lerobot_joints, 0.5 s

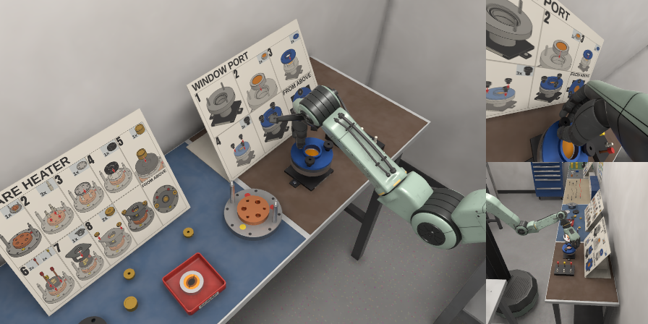R joints -16 32 83 -28 -90 45, 744 103 989, 0 0 -100, 82 -58 0, 18, tips 19 36 150, 31 73 151, 8 74 151, -13 48 80. Torso joints 716. Camera 90 686 1899, 55 -34 -76, -53 -85 0
{"j1.pos": -16.0, "j2.pos": 32.4, "j3.pos": 82.9, "j4.pos": -28.0, "j5.pos": -90.1, "j6.pos": 44.8, "grip.pos": 16, "thumb_x.pos": 19.1, "thumb_y.pos": 36.0, "thumb_z.pos": 149.7, "index_x.pos": 31.3, "index_y.pos": 72.7, "index_z.pos": 150.8, "middle_x.pos": 8.4, "middle_y.pos": 73.7, "middle_z.pos": 151.0, "ring_x.pos": -13.3, "ring_y.pos": 48.3, "ring_z.pos": 79.7, "t1.pos": 715.5}

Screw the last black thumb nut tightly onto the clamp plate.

{"j1.pos": -17.6, "j2.pos": 35.0, "j3.pos": 78.2, "j4.pos": -32.8, "j5.pos": -94.1, "j6.pos": 55.9, "grip.pos": 0, "thumb_x.pos": 25.4, "thumb_y.pos": 80.3, "thumb_z.pos": 127.5, "index_x.pos": 27.1, "index_y.pos": 49.7, "index_z.pos": 140.7, "middle_x.pos": 6.3, "middle_y.pos": 51.5, "middle_z.pos": 138.9, "ring_x.pos": -13.3, "ring_y.pos": 48.4, "ring_z.pos": 74.6, "t1.pos": 715.5}
